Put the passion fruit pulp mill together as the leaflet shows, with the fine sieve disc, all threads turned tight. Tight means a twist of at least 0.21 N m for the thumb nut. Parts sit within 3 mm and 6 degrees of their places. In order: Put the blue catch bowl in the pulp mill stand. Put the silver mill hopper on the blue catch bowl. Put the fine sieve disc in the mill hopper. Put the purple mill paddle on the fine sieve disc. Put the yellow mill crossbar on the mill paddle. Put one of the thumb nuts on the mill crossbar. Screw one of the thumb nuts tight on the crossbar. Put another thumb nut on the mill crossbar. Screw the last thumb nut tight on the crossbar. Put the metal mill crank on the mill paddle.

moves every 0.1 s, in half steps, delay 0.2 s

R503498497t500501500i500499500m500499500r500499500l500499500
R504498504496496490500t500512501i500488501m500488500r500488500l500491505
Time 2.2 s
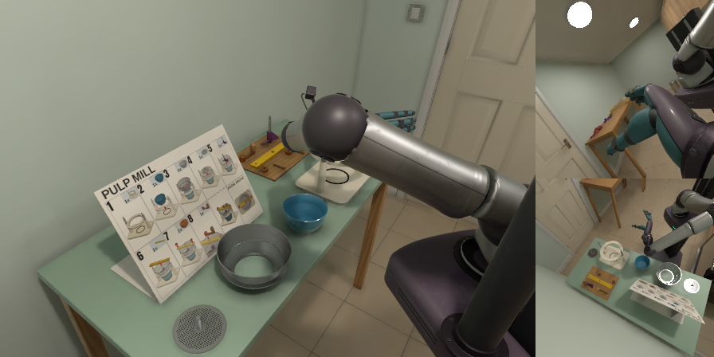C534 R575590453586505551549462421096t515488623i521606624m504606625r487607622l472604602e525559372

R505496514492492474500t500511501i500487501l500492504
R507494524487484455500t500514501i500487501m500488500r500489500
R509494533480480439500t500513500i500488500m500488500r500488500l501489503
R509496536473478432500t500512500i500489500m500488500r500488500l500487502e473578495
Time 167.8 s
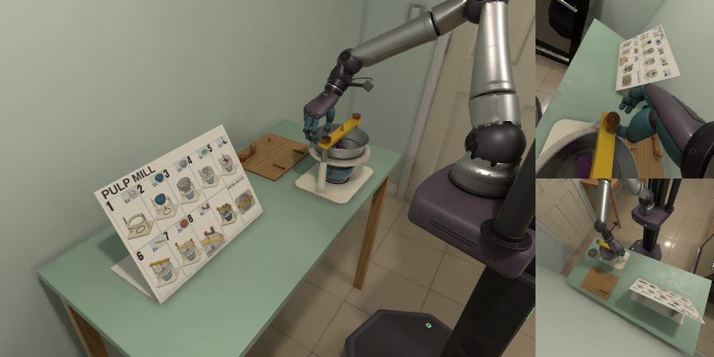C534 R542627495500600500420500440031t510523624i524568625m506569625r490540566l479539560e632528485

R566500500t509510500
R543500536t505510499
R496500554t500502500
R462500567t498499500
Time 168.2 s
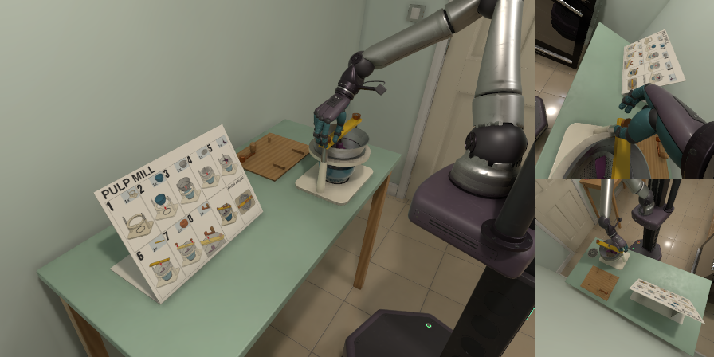C534 R549627490500600500420500440031t516523624i524569626m507569625r490540566l479539560e637526481

R453500573m498494498
R449500533m498492498
R447500482
R475500449i499494499m500500501
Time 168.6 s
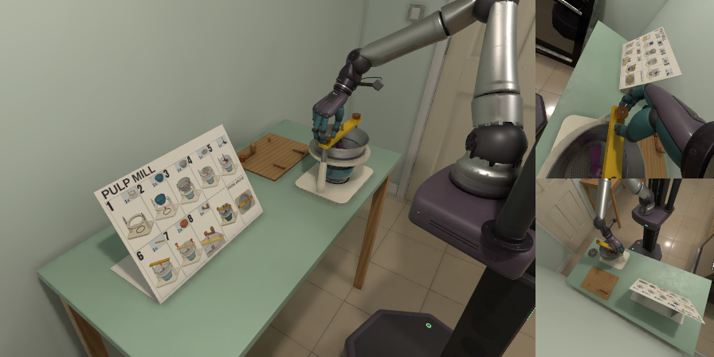C534 R546627499500600499420499440034t516525624i526576627m507571626r490540566l479539560e635530486

R514498445i500499500
R532498447m500501500
R532498444i500501500
R549500464t507504500
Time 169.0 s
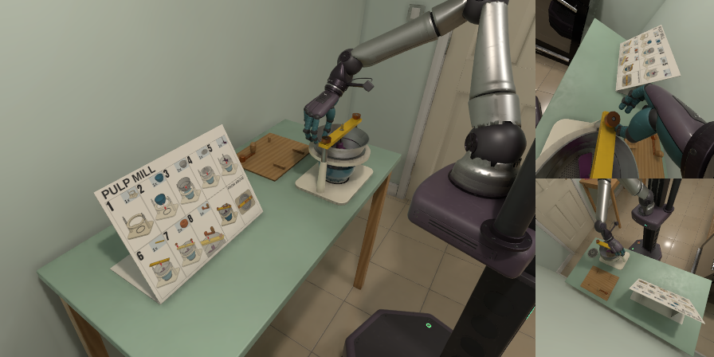C534 R541627496500600500420500440030t512524624i524568625m506569626r490540566l479539560e631530486

R566500500t509510500
R542500535t505509499
R498498549t500502500
R472500538t498499500m500498500
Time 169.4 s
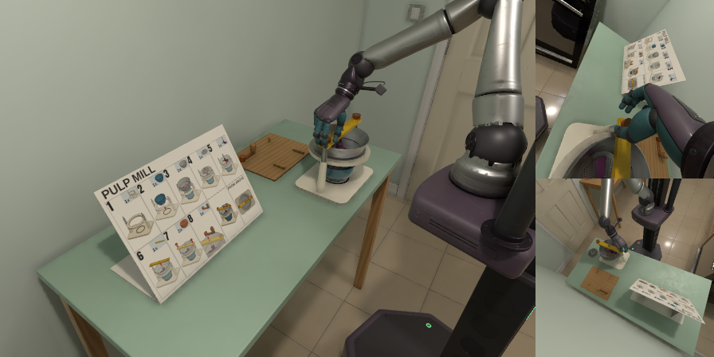C534 R550627491500600500420500440030t516524625i524569625m506569625r490540566l479539560e639526482

R475500526
Rm499492498
Rm500493498
Ri499497499m500493498
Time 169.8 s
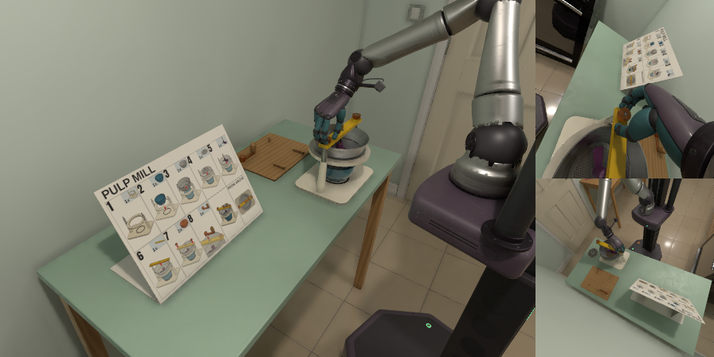C534 R547627496500600499420500440033t515525625i524572626m506573626r490540566l479539560e636529485

Ri499496499m500493498
R498500518m500492498
R489498546i499495500
R471498542
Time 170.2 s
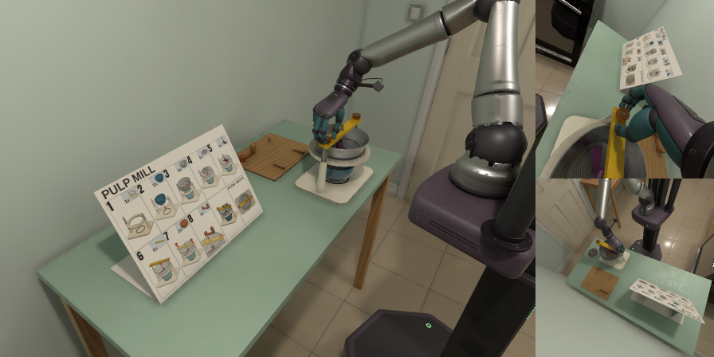C534 R547627496500600500420500440032t515524625i524572626m506572626r490540566l479539560e636529485

R449500502i498491499m500495498
R460500458i498489498m500503501
R497498445i500497499m500505501
R528498448i501502500
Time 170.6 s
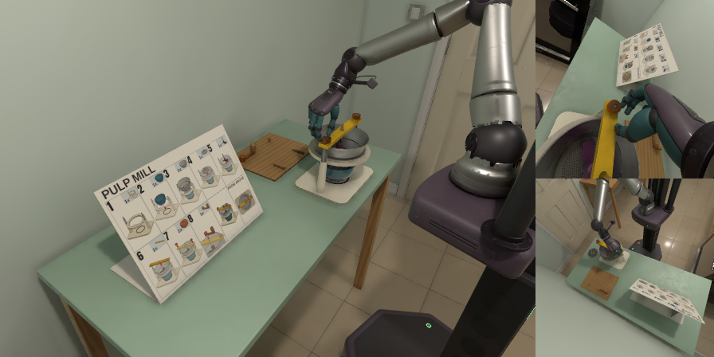C534 R542627500500600499420500440026t515524625i523567625m506564624r490540566l479539560e631531488

R531498443i501504501
R538500450t506502500
R563500481t509507499
R559500518t509512499
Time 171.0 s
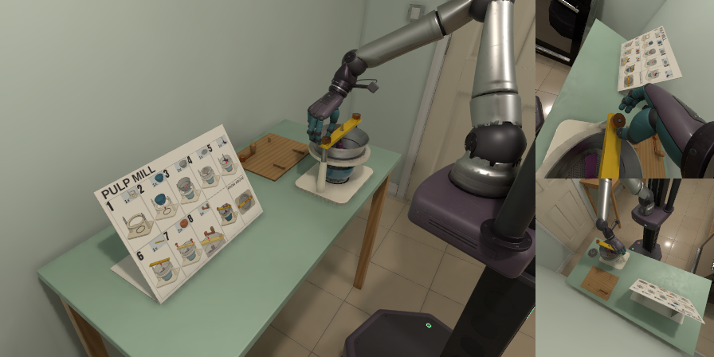C534 R543627493500600500420500441035t508518625i524568625m506569625r490540566l479539560e633528485

R519500548t502504499
R474500559t499500500
R455500574
R449500560m498493499
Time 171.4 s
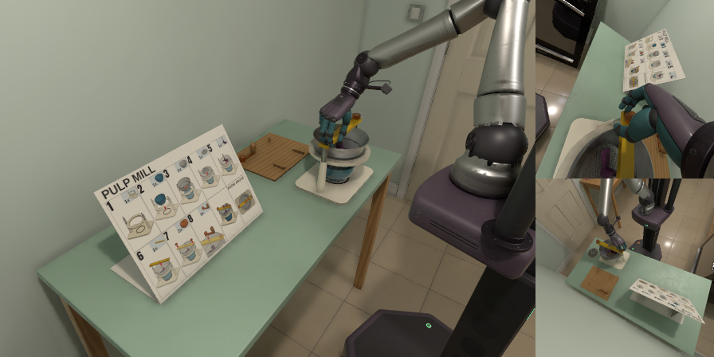C534 R551627493500600499420499440031t517526624i524569626m508573626r490540566l479539560e637528484

R443500510i498495499m499492499
R458500462i498491498m500498500
R495498446i499498499m500501500
R526496447t499500500
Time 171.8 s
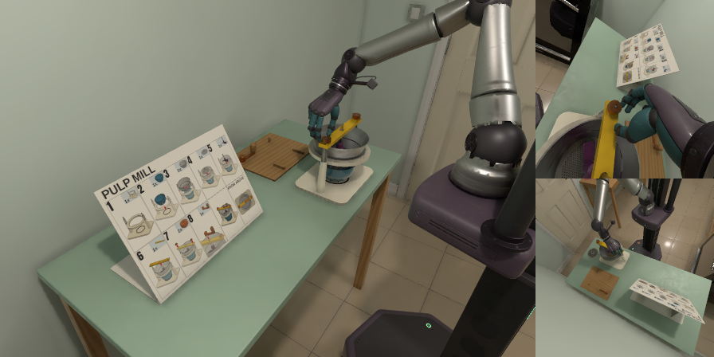C534 R543627501500600499420500440030t516525624i524571626m506569625r490540566l479539560e633532488

R531498443i500501500
R538498450t505503500
R564500480t510507500
R563500511t516512501
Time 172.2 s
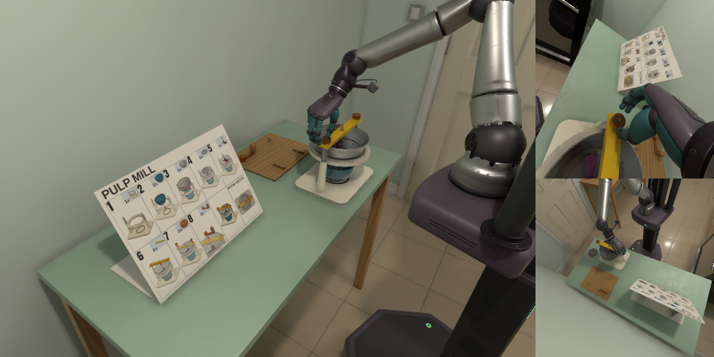C534 R544627492500600501420500441037t504517624i523569625m506569625r490540566l479539560e634528484

R520498544t506507500
R474500542t500501500
R459500526t498498500m499497499
R469500511m498493498
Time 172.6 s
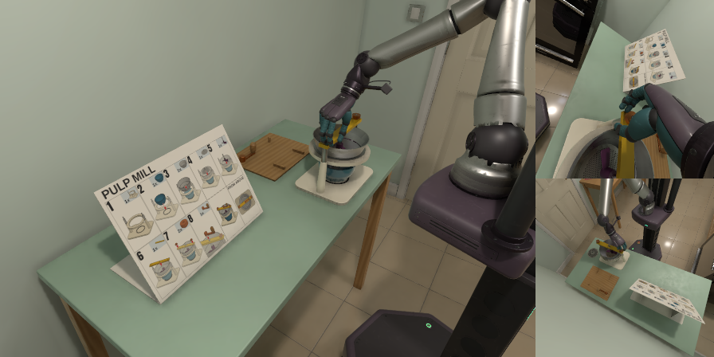C534 R551627493500600499420499440030t518526624i523569625m508574626r490540566l479539560e637528484

Rm499494499
Ri500499500m500498500
Rm500500501
Rm500501500
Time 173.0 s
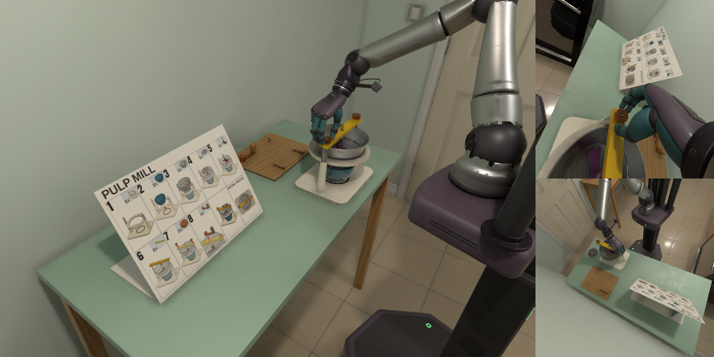C534 R545627496500600500420500440030t516525624i523570625m506569625r490540566l479539560e635529486

Rm500501500
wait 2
Rt500505500i500491500m500495500
hold
Rt500505500i500501500m500495500
Rt499500500i499502499m500495500
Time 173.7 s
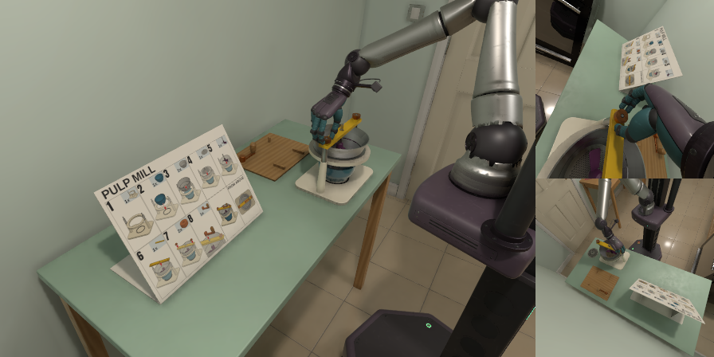C534 R545627495500600500420500440028t515525624i524568625m506568625r490540566l479539560e635529485

Rt501512497i499491498m500495498r500500499l500500499
Rt502521493i498484496m500491496r500500497l500500497
R503500497500508500500i498486497l501500497
R504500499500522500500t502523493i498486496m500491496r500500497
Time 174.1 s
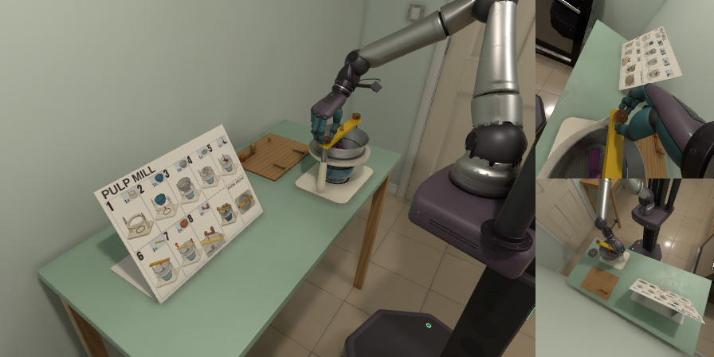C534 R545627495500600500420500440023t515527625i524567625m506564626r490540566l479539560e635529485

R506500497500536500500t502522493r500500497l501501497
R506500497500544500500
R504500499500546500500t504524491i497485495m499490495r500500497l500500498
R504500499500546500500t506525491i497484495m499489495r500500497l500500498
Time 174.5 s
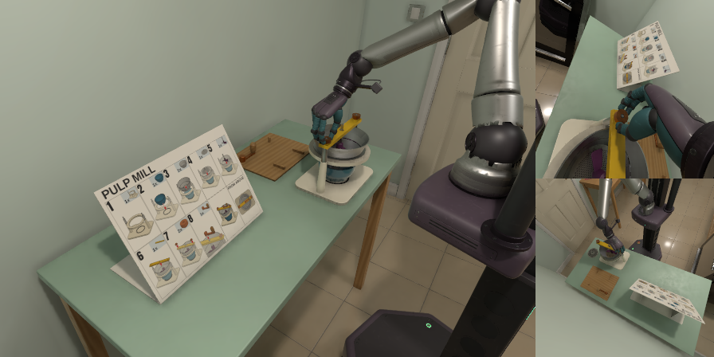C534 R546627495500600500414500449020t514529624i525565626m506563625r490540562l479539556e636527483

R504500499500546500500t508527490m499488495l500500498
R504500499501546499500i497484495r500501497l500501498
R504500499501546499500t511525491
R503498497501546499500t512524491l500501499
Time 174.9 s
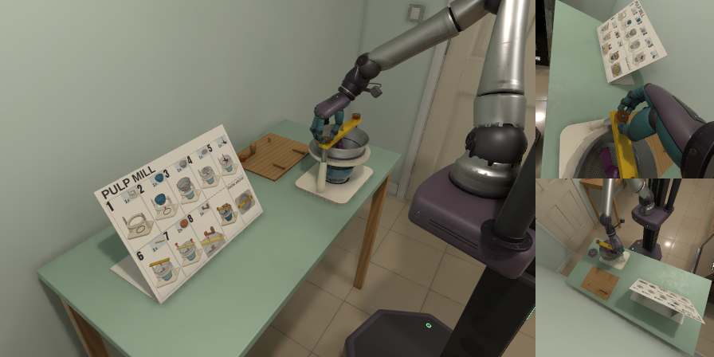C534 R546627495500600499404500473018t510530624i525564625m505563625r491540559l479540553e636523477

R503498497501548501500t513523492i496486495m500489495r499501499l500501499
R504498499501548501500
R503500497500548500500t514522493r499502499l500501499
R503500497500546500500t515521493m500490496
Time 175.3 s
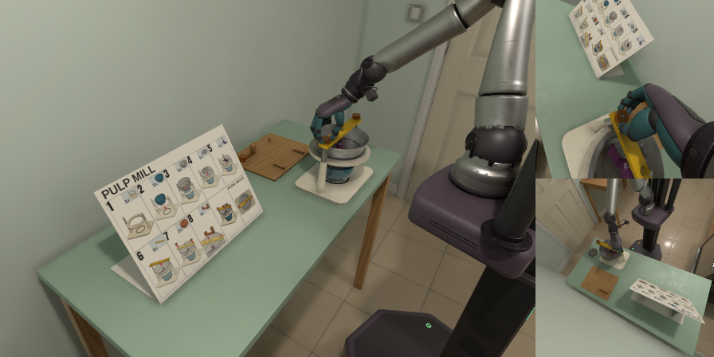C534 R546627495500600500400500499018t509531623i525564625m505563625r490541557l479541551e634518469

R503498497500538500500
R503498497500524500500t516521493i498487496
Rt517521493
Ri497486495m500491496
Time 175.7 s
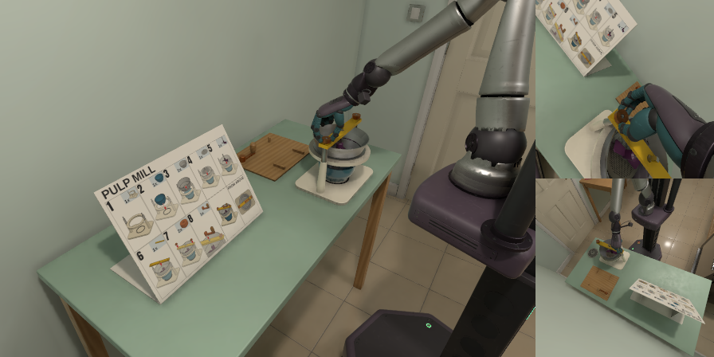C534 R546627495500600500403500525018t509531623i524564625m505563625r490543556l478542551e630514461

hold
Rt516519493m500494497
Rt511515496i497490497m500495498
R502498493500502500500t504505499i499496499m500498499
Rt500499500i500501500m500501500
Rt501497500i500503500m500503500
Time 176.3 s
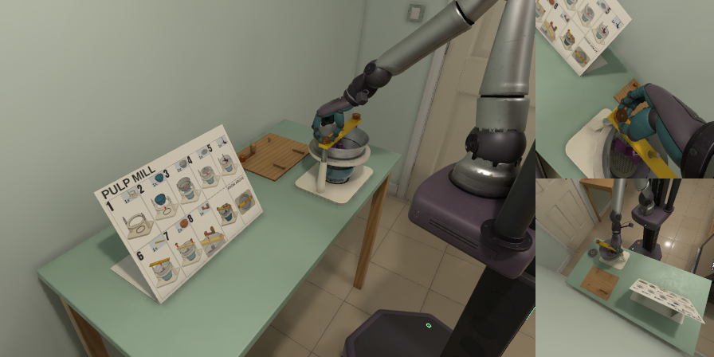C534 R546627496500600500404500529017t509531623i525565626m505562624r490543556l478542551e628514460

Rt501495500i500505500m500504500
R501500496t505490500i500509499m501510500r500498504l500498504
Rt506490501i499507500m501511501r500499504l500499503
Rt505495501i498503500m501507501r500498507l501498506
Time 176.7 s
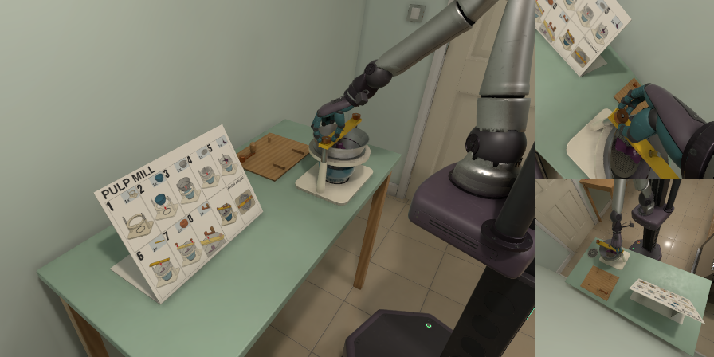C534 R546627495500600500405500530026t509527623i525569626m505567625r490543556l478542551e628513459

Rm501501500l501499503
Rr500500504l500500502
Rr500500502l500500502
Rm500499500r500500502l501499502
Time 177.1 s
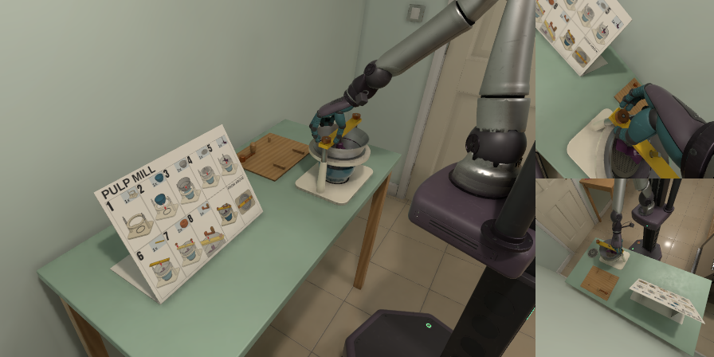C534 R546627495500600500405500530039t515520624i524574625m506574625r490541564l478540556e628513459

Rl501499503
Rr500500502
hold
R501484499t501503500i500498500m500499500
R501460499t501510498i500495499m500496499r500500498l500501498
R488446511499502501500t501504500i500498500m500499500r500500499l500501500
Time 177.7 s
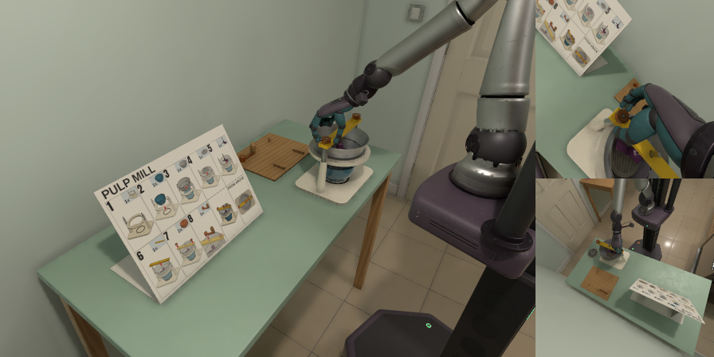C534 R546627495500600500405500530038t515520624i524574625m506573625r490541566l479539560e628513459

R467450529496504504500t501510498i500495499m500495499r500500498l500501498
R441472551491508508500t500500501i500499500m500499500r500500501l500500501
R421500571488512511500t499496501i500500501m500500501
R411520580488514511500i500502501
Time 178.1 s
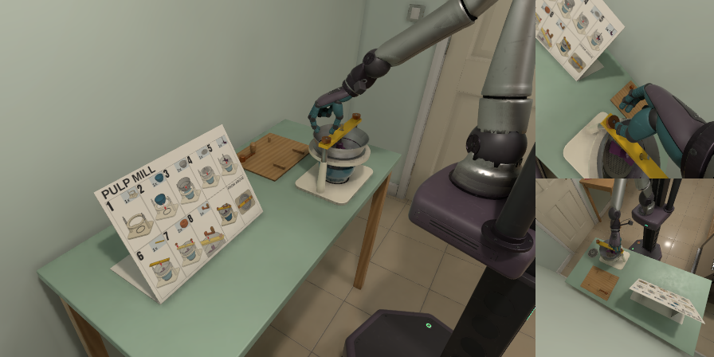C534 R541619499498600498405499532024t516530623i524568625m506569624r490541565l478540558e627512456

R405532583490516510500
R405536583491516508500
R404538582491516506500
R405542580493516504500
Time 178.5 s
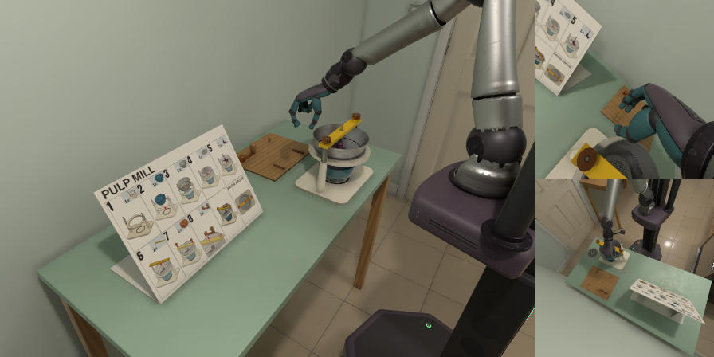C534 R525623512492599491408496540032t515523625i524570626m506570625r490541566l478539559e616520472

R404544579496516501500
R404548576499514499500
R401548573501512496500
R400552569504512493500
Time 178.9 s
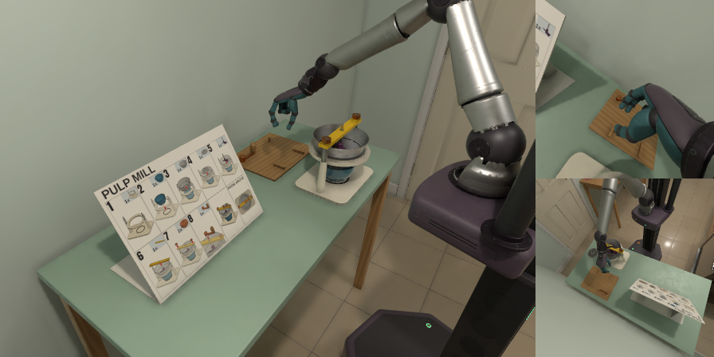C534 R509631526490599488412497548032t515523625i524570626m506570625r490541566l478539559e600531481

R398552565509512492500
R396554559513510490500
R394554555516510490500
R406562544516508490500
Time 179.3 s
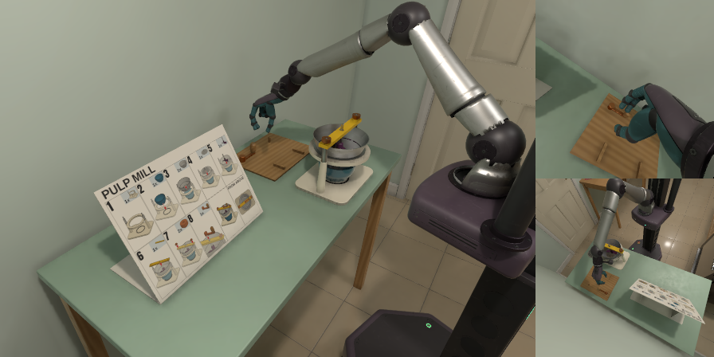C534 R494639536494599491415500553032t515523625i524570626m506570625r490541566l478539559e586542482

R427574531513506493500
R457576519510504496500
R481568510
R496548504
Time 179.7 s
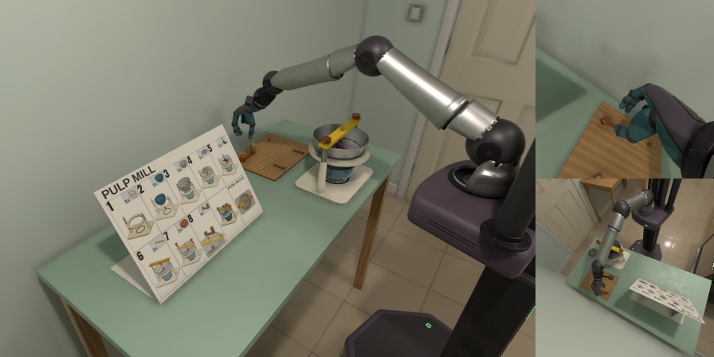C534 R478652544500600499418501557032t515523625i524570626m506570625r490541566l478539559e566565480

R501528501
R503512500
hold
hold
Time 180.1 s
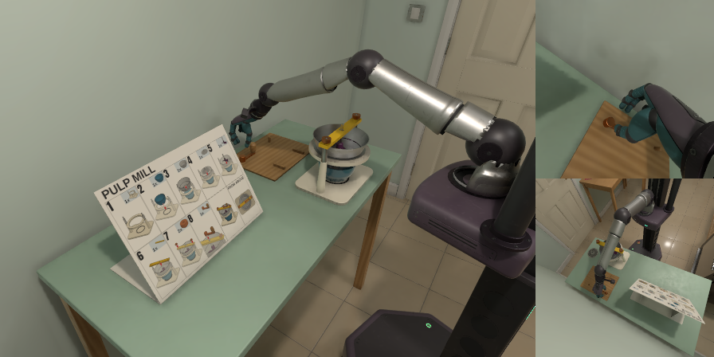C534 R477659545500600500418500557032t515523625i524570626m506570625r490541566l478539559e564569481

R503500500
hold
hold
hold
hold
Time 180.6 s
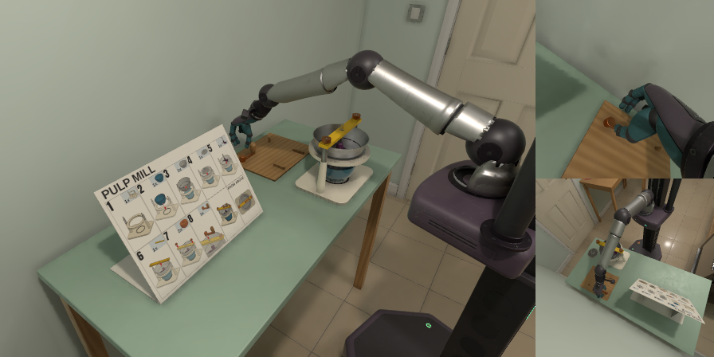C534 R477659545500600500418500557032t515523625i524570626m506570625r490541566l478539559e564570481

hold
hold
R504496499
hold
hold
R503498500
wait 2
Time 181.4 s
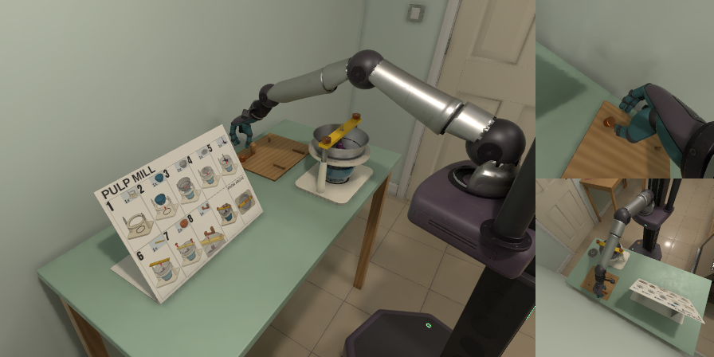C534 R477659545500600500418500557032t515523625i524570626m506570625r490541566l478539559e564570481

R504520501
R506544500499500499500
R506564500
R503564500
R503552500
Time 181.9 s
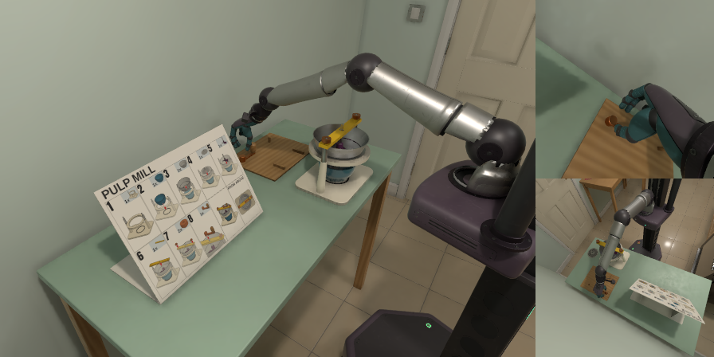C534 R477664545500600500418500557032t515523625i524570626m506570625r490541566l478539559e564572481

R504540499
R503524500
R503514500
R503506500
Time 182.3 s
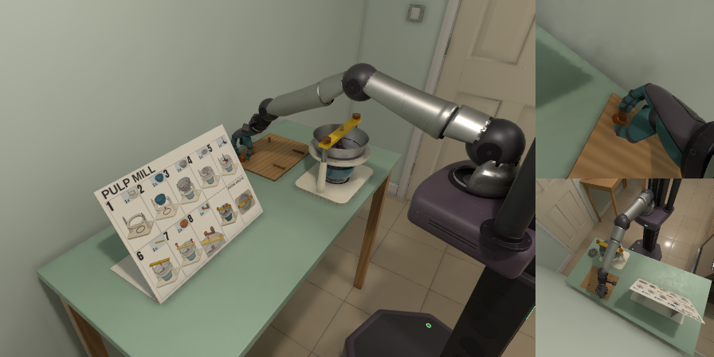C534 R477673545501600500418501557032t515523625i524570626m506570625r490541566l478539559e563579483

hold
hold
hold
Rt500506500i500494500m500495500
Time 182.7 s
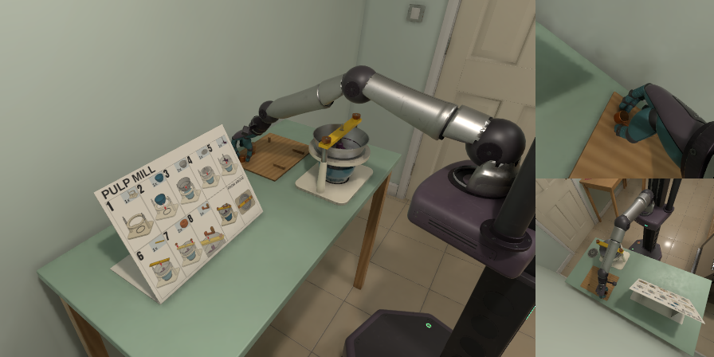C534 R477674545501600500418501557032t515523625i524570626m506570625r490541566l478539559e562580483

hold
Rt500506500i500494500m500494500
Rt500505500i500494500m500494500
Rt500502500i500498500m500497500
Rt501510497i499494498m500496498r500500499l501500499
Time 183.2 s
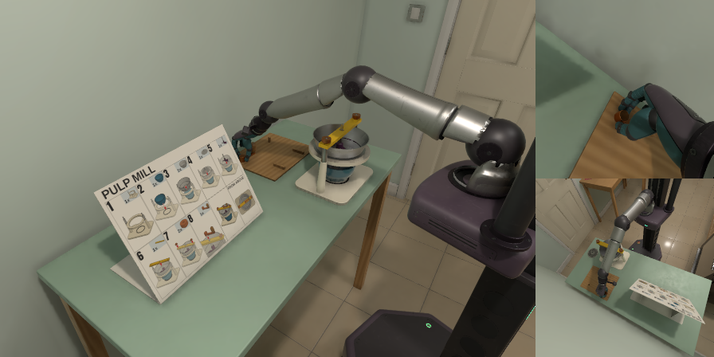C534 R477674545501600500418501557020t515529625i524564626m506565626r490541566l478539559e562580483

R503496500t502519493i498491496m499493496r500500497l501500497
R503484500
R503468500i499489497m500493497r500500497
R503446500t502517495m500492497r500500497l501501498
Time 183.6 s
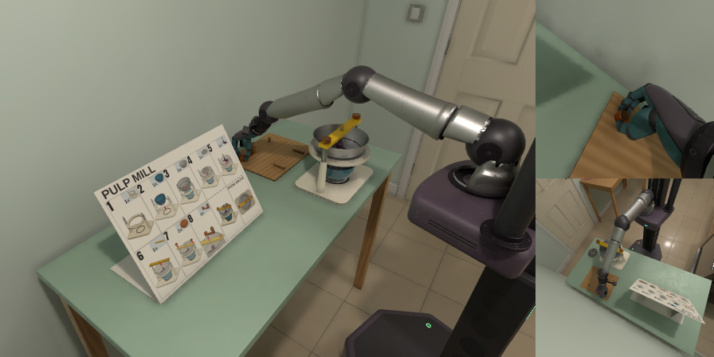C534 R477674545501600500418501557016t515532624i523563625m506562625r490541564l479539557e563580483

R503432500t502518494i498488497l501501498
R503430500r500500497l500500498
R504442499t502519494l500500498
R503460500t502518494r500501497l500500498
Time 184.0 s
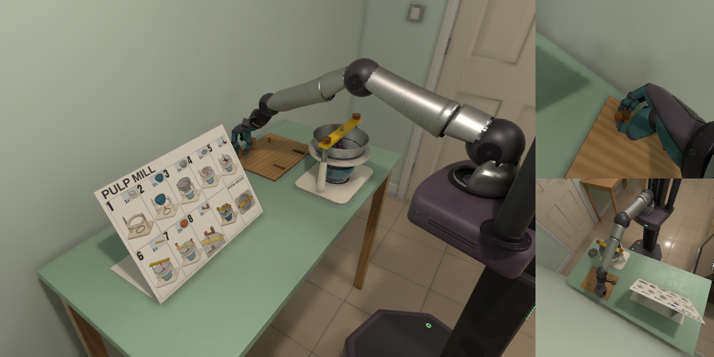C534 R477664545500600500418501557015t515532624i524563626m506562625r490541561l479540555e564573482

R501474499
Rt502516495i499489496m500493497r500501497l500501498
Rt502515495
Ri499490497m500494498r500501498
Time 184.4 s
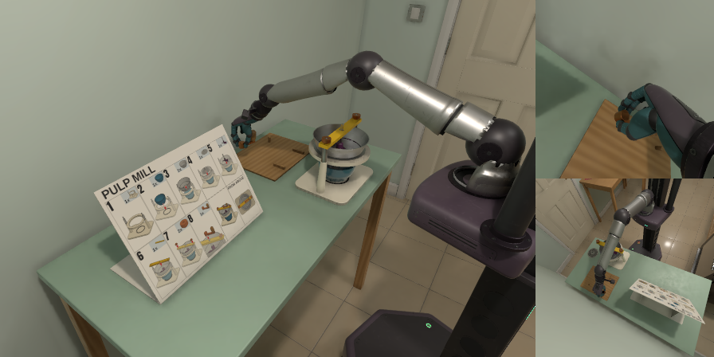C534 R477659545501600500418501557015t515532624i524563626m506562625r490541558l479540552e564570481

Ri498491497l500501499
Rr499502499
hold
R516490496
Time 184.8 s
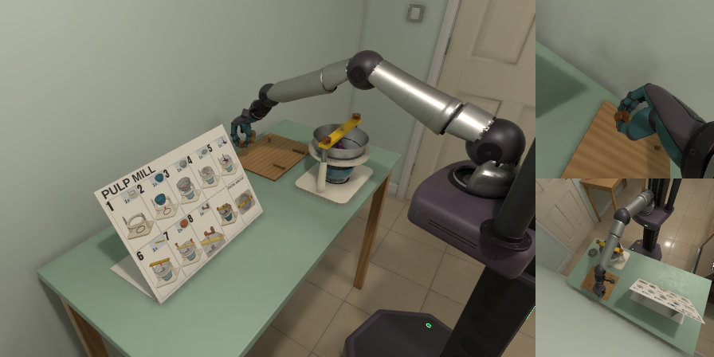C534 R477659545501600500418501557016t515531624i524562626m506562625r490542556l478542551e564570481

R540476489503498500500
R567456480503496500500
R592442472503494500500
R604434466503492500500
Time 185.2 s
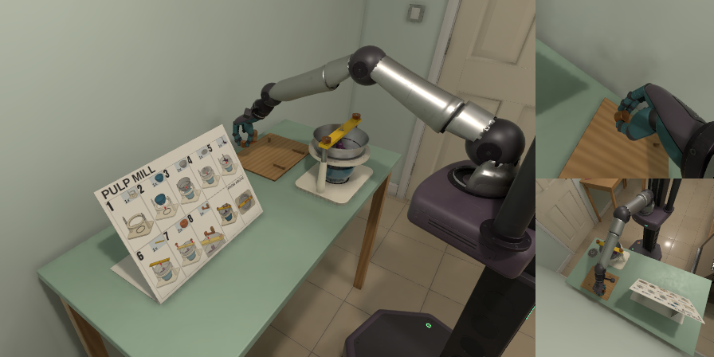C534 R482657544501600501418500557016t515531624i524562625m506562625r489543556l478542551e567563481

R611432462503492497500
R611432462503492497500
R611432462503492497500
R612432464504492499500
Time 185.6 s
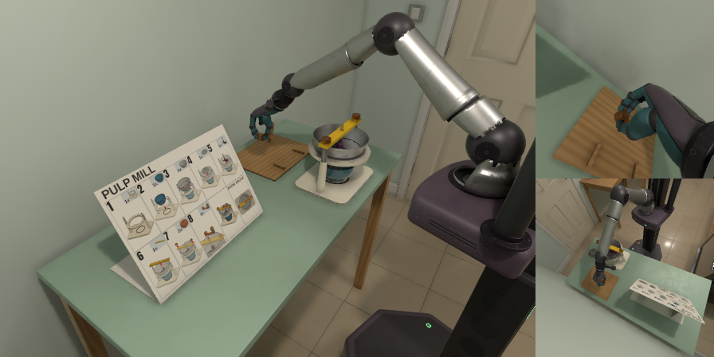C534 R497647539501600502415499553016t515531624i524562625m506562625r489543556l478542551e577547480

R612430464504492499500
R612430464503492497500
R612432464501492499500
R612432464501492499500e600438456
